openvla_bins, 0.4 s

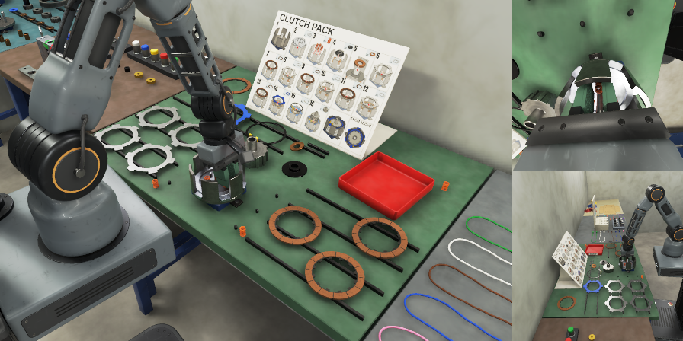R -65 17 1012, 13 84 52, -67 46 -58, 17. Base. Camera 703, -1 -78 -62

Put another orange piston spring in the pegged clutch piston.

128 122 123 128 128 128 74 128 128 128
